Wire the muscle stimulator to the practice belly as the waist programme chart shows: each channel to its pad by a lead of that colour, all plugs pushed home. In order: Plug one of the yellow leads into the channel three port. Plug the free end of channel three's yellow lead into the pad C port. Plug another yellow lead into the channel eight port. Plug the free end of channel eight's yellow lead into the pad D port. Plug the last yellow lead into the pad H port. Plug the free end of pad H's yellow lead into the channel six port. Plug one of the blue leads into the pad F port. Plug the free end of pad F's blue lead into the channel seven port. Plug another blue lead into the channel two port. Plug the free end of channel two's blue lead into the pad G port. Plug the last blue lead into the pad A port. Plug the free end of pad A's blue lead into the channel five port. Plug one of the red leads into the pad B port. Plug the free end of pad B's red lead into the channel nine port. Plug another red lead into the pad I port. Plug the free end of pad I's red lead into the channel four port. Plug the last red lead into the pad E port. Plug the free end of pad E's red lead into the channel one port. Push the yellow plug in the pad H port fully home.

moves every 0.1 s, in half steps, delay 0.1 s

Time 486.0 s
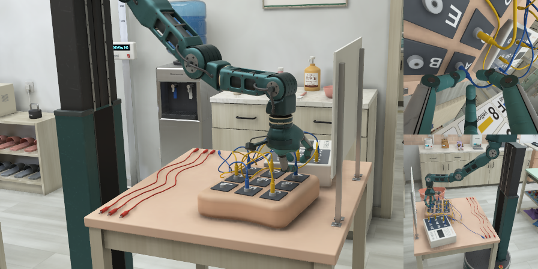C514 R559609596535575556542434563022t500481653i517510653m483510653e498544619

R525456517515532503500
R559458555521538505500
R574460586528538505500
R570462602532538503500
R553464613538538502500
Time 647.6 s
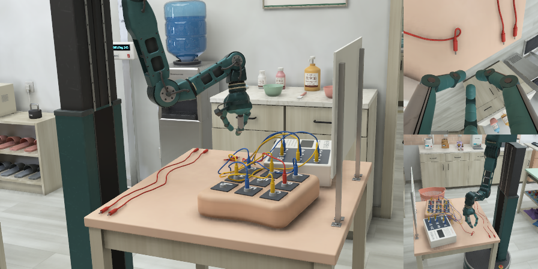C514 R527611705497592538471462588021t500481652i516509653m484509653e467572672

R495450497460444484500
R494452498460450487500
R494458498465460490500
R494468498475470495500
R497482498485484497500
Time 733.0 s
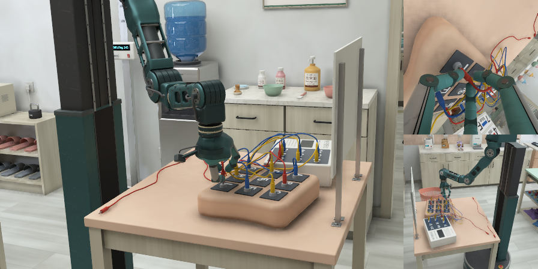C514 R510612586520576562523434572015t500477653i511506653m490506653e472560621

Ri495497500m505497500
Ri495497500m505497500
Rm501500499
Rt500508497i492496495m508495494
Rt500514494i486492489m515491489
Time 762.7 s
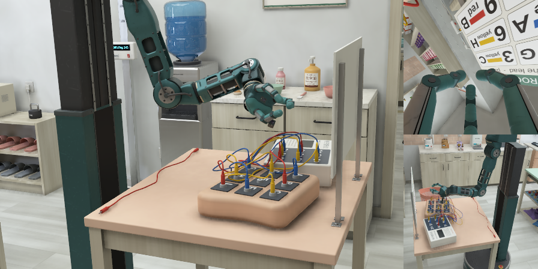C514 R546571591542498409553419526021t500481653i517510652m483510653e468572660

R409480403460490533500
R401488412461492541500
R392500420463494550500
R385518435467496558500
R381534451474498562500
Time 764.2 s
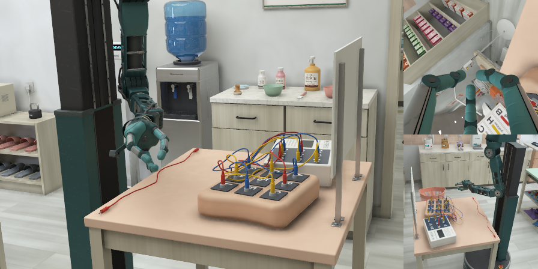C514 R460603574529542414578542547021t500481653i517510652m483510653e442569693

R410562567525510552500
R415564573528508551500
R424566578531504553500
R433564583533500554500
R446556577533494554500
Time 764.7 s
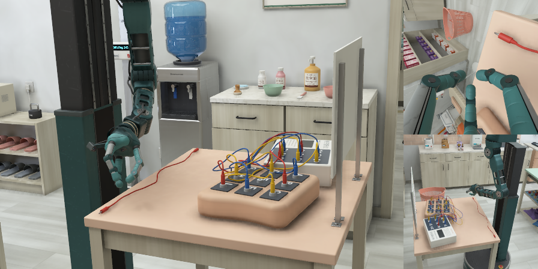C514 R438620594497569428554562557021t500481653i517510652m483510653e450564705

R462544566531488551500
R480524542522486542500
R494506520513486531500
R498500506505490518500
R497498501501496506500
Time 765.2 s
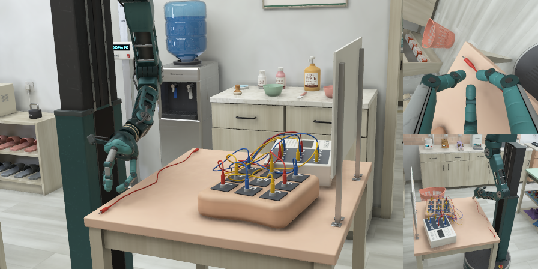C514 R432626604479576439525565572021t500481653i517510652m483510653e453561709

hold
hold
R494510474489510505500
R484524450480522508500
R480538445480524508500
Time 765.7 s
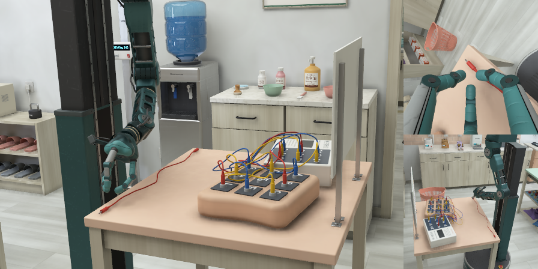C514 R431628599473571435528570566021t500481653i517510652m483510653e446565703

R483540451483522507500
R492534470488514506500
R500524490
R500516500
R499512502
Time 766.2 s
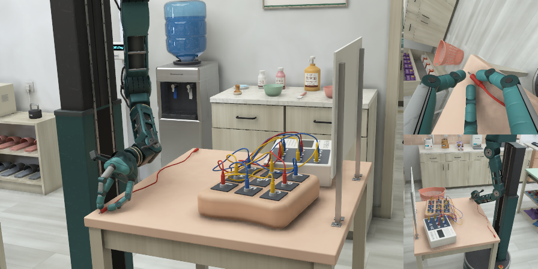C514 R428636592463564432531577556021t500481653i517510652m483510653e443570690

R500512500
R500512500
hold
R500512500t500501500i500500501m500500501
Rt500504498i498499499m502499499
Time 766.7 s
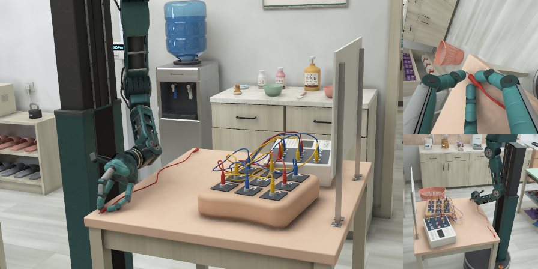C514 R428637592463563432531577555018t500482653i514508651m485508651e443570689

R500512500t500507497i495497498m506497498
R500512500t500510496i491495496m509495496
R500512500t500506498i495497498m506497498
Rt500504498i494496497m506496497
R500512500t500499500i496498498m504498498
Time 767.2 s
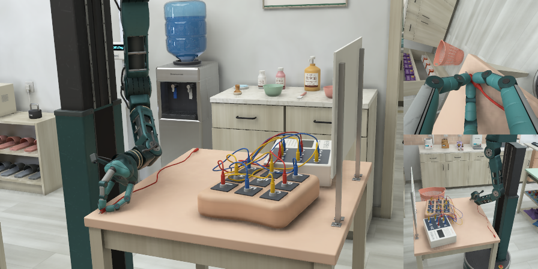C514 R428637592463563432531577555006t500491649i511506650m489506650e444570689

Rt500501499i494497497m506497497
R499514502i494496497m507496497
hold
Rt500501500m507496497
R500506500
R500498500
R500488500503496499500i493496497
R499478502500492500500m507496496
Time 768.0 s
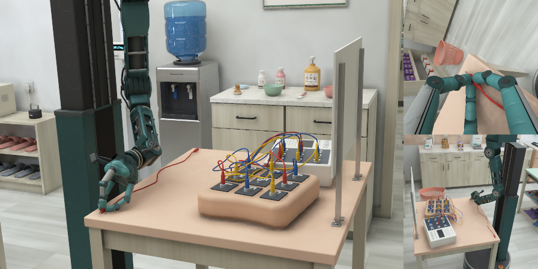C514 R428637592464564433531577556005t500492648i511506650m489506650e444570690

R499468502500488500500
R501464503500488500500
R500476500500492500500
R500492500
hold
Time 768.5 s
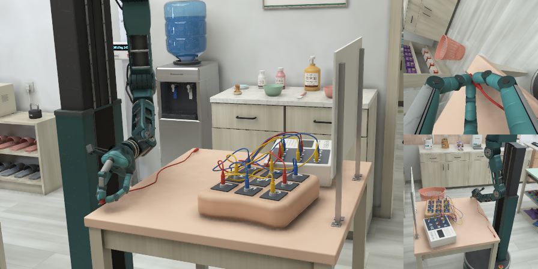C514 R428630592469565430526576559005t500492648i511506650m489506650e448568696

hold
hold
hold
hold
hold
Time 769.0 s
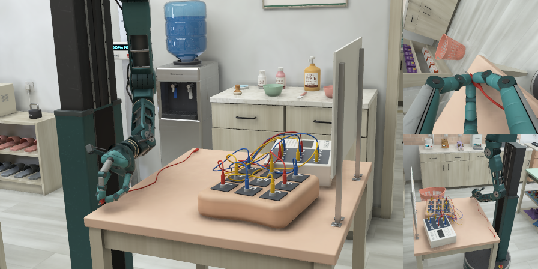C514 R428630592469564430526577559005t500492648i511506650m489506650e448568696

hold
hold
hold
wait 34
R518492488501504498500
R536486476505508496500
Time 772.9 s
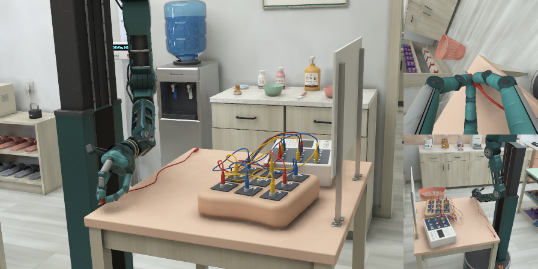C514 R428630592469564430527576559005t500492648i511506650m489506650e446568696

R545488470509512497500t500503498i490494493m511494493
R557484467513514495500
R578478462517518493500
R592470466526516491500i490494494
R596464477531508490500
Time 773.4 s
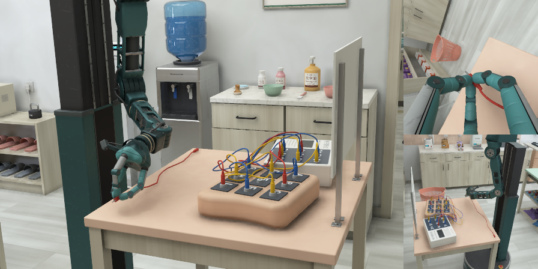C514 R444625584464573441538569562003t500494647i510506649m490506650e439572679

R593456492537496489500
R590450504541488487500
R585448515541482487500
R583446521539478483500
R581446524534480482500
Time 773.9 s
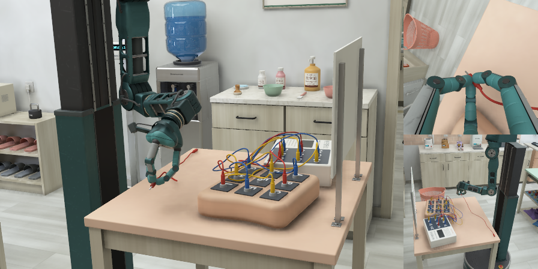C514 R469614585476591468537540584003t500494647i510506649m490506650e446574667

R581446527528486481500
R581446527521492480500
R581448527515500479500
R583452524515502479500
R587456519519502476500
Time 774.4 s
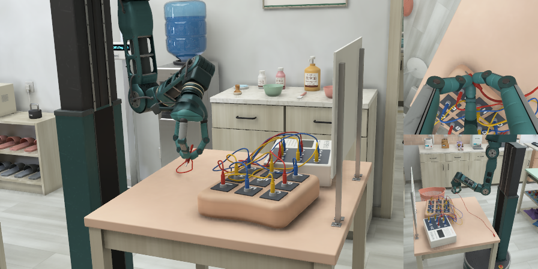C514 R491600593495599486534515593003t500494647i510506649m490506650e457574657

R590462514529494476500
R592468508540482477500
R589476501551470479500
R586482496557464481500
R578494489557466484500
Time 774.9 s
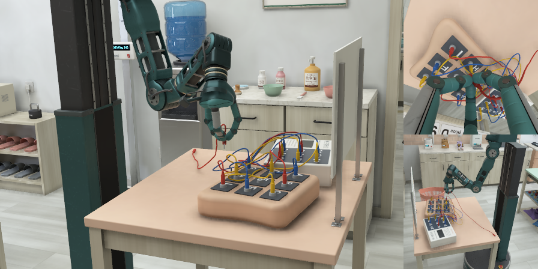C514 R518591597514595527515471595003t500494647i510506649m490506650e474567638

R573506483557470488500
R565524477548484497500
R550546467533508508500
R533562462521524519500
R517564468512524518500
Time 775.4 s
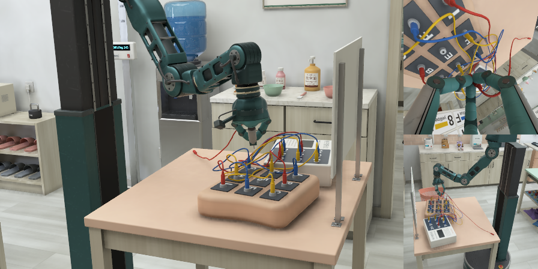C514 R533597593511579561507439579003t500494647i510506649m490506650e487552620

R506560477505518513500
R500556486500510507500
R499546494
R500526500
hold
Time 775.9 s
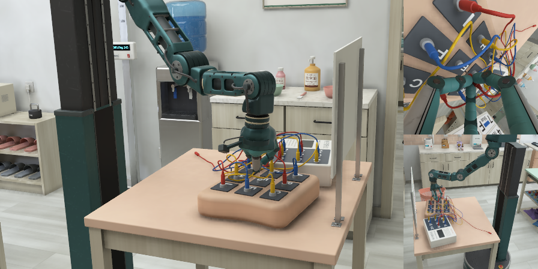C514 R534611589510577563520436574003t500494647i510506649m490506650e490548616

hold
hold
hold
hold
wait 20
R498506499502498497500
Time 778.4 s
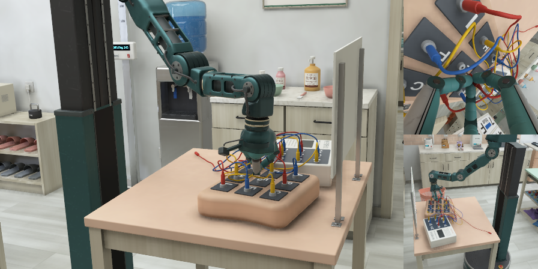C514 R534611589511577563521437575003t500494647i510506649m490506650e489548616

R499512497505494493500
R499512497
R501510498t500502499i489494494m511493493
R500510500
R500508500t500502500m511493494
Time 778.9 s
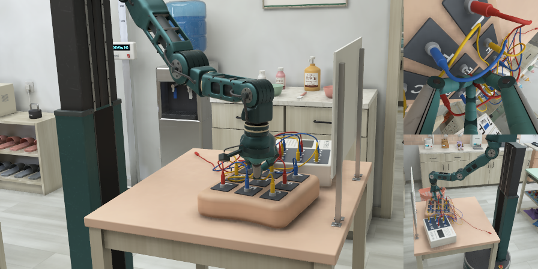C514 R534614588511576565517435574003t500495647i510506649m490506650e490547615

R499506502
R500504500
R500504500t500502499i488493494m512493493
hold
hold
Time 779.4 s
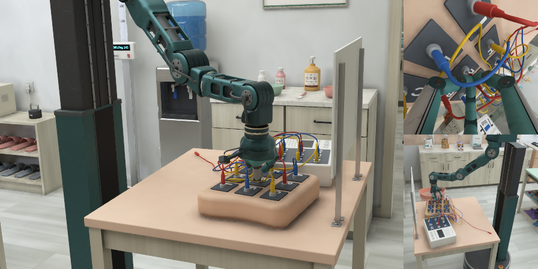C514 R534615589511576564517435574002t500495647i510506650m490506650e490546614

Rt500503499m513493493
Rt500504498i486492491m515492491
R502504501t500504498i485491491m515491491
R502508501t500504498
R499510502t500504498
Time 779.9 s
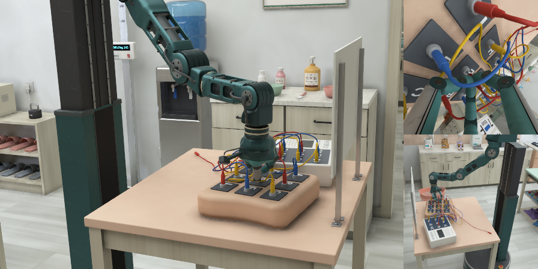C514 R534615589511576565517435574001t500496647i510506650m491505650e490546614

R500510500m515491491
R500512500i485491491
Rt500505498
hold
R499506502
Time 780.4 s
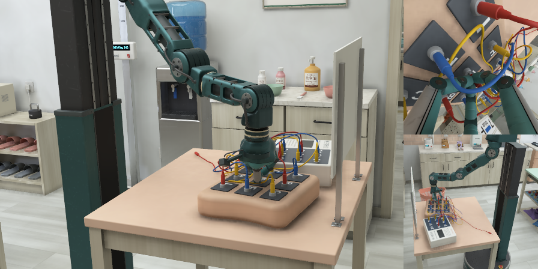C514 R534616589511576565517435574000t500497648i510506650m491505650e490546614

Rt500505497i484491490m516491490
R501504503500500500500
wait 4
R502502501
Rt500500499i489494494m511494494
Rt500492503i498499499m502499499
Rt500486505i505503502m495503502
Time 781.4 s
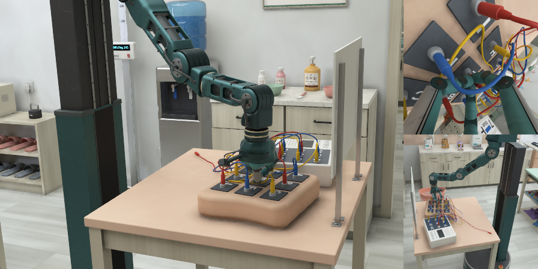C514 R534617589511576565516434574001t500496648i510506650m491505651e490546614

Rt500486505i506504502m494504502
R501502503t500489503i507504502m493504502
Rt500493501
Ri501501500m499501500
R499498502t500495500i502501500m498501500
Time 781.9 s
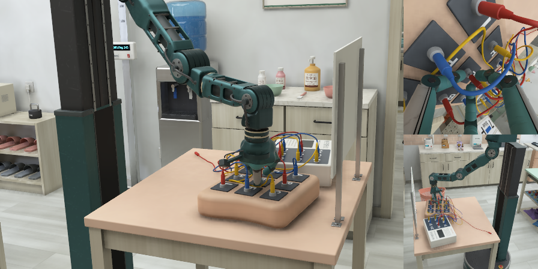C514 R534617589511576564517435574022t500479653i517510653m484509653e490546614

R501490506501498498500t500495500i502501500m498501500
R502482511499498497500
R503478517499496497500t500501500
R502480518499496497500t500504500i497498500m503498500
R502486511t500506500i496497500m505497500
